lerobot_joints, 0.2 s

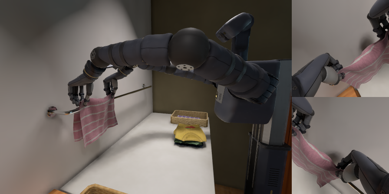R joints 104 -3 -93 57 64 -74 65, 686 81 363, 14 -2 -99, 99 -1 14, 0, tips 15 35 124, 22 49 125, 4 50 125, -12 47 121, -27 49 109. L joints 117 42 -116 72 99 -45 15, 714 270 364, 15 -2 -99, -95 26 -15, 0, tips 16 -38 124, 21 -53 125, 4 -52 125, -12 -49 121, -27 -50 110. Torso joints 708. Base. Camera 318 805 492, 22 -96 -18, -97 -22 -3
{"right_j1.pos": 104.4, "right_j2.pos": -3.3, "right_j3.pos": -92.9, "right_j4.pos": 56.7, "right_j5.pos": 63.5, "right_j6.pos": -74.2, "right_j7.pos": 64.9, "right_grip.pos": 0, "right_thumb_x.pos": 15.4, "right_thumb_y.pos": 35.0, "right_thumb_z.pos": 124.4, "right_index_x.pos": 21.9, "right_index_y.pos": 49.4, "right_index_z.pos": 125.2, "right_middle_x.pos": 4.0, "right_middle_y.pos": 50.2, "right_middle_z.pos": 125.0, "right_ring_x.pos": -12.5, "right_ring_y.pos": 47.1, "right_ring_z.pos": 121.0, "right_little_x.pos": -27.3, "right_little_y.pos": 48.6, "right_little_z.pos": 108.8, "left_j1.pos": 116.6, "left_j2.pos": 41.8, "left_j3.pos": -116.0, "left_j4.pos": 71.7, "left_j5.pos": 99.4, "left_j6.pos": -45.0, "left_j7.pos": 14.7, "left_grip.pos": 0, "left_thumb_x.pos": 15.9, "left_thumb_y.pos": -38.5, "left_thumb_z.pos": 123.9, "left_index_x.pos": 20.8, "left_index_y.pos": -52.9, "left_index_z.pos": 125.3, "left_middle_x.pos": 3.9, "left_middle_y.pos": -52.1, "left_middle_z.pos": 124.8, "left_ring_x.pos": -12.1, "left_ring_y.pos": -49.3, "left_ring_z.pos": 121.3, "left_little_x.pos": -27.1, "left_little_y.pos": -49.7, "left_little_z.pos": 109.5, "t1.pos": 708.2, "forward.pos": 0.0, "left.pos": 0.0, "turn_left.pos": 0.0}

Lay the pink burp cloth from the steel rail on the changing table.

{"right_j1.pos": 104.4, "right_j2.pos": -3.2, "right_j3.pos": -92.9, "right_j4.pos": 57.0, "right_j5.pos": 63.7, "right_j6.pos": -74.6, "right_j7.pos": 64.9, "right_grip.pos": 0, "right_thumb_x.pos": 16.4, "right_thumb_y.pos": 48.5, "right_thumb_z.pos": 119.9, "right_index_x.pos": 20.2, "right_index_y.pos": 42.3, "right_index_z.pos": 122.9, "right_middle_x.pos": 4.0, "right_middle_y.pos": 46.8, "right_middle_z.pos": 123.9, "right_ring_x.pos": -12.4, "right_ring_y.pos": 47.3, "right_ring_z.pos": 120.7, "right_little_x.pos": -27.3, "right_little_y.pos": 48.5, "right_little_z.pos": 108.8, "left_j1.pos": 116.7, "left_j2.pos": 41.9, "left_j3.pos": -116.0, "left_j4.pos": 71.9, "left_j5.pos": 99.5, "left_j6.pos": -45.4, "left_j7.pos": 14.7, "left_grip.pos": 0, "left_thumb_x.pos": 16.3, "left_thumb_y.pos": -50.7, "left_thumb_z.pos": 119.6, "left_index_x.pos": 20.3, "left_index_y.pos": -46.0, "left_index_z.pos": 122.7, "left_middle_x.pos": 4.1, "left_middle_y.pos": -49.9, "left_middle_z.pos": 124.1, "left_ring_x.pos": -12.4, "left_ring_y.pos": -48.6, "left_ring_z.pos": 121.0, "left_little_x.pos": -27.1, "left_little_y.pos": -49.5, "left_little_z.pos": 109.5, "t1.pos": 707.5, "forward.pos": 0.0, "left.pos": 0.0, "turn_left.pos": 0.0}
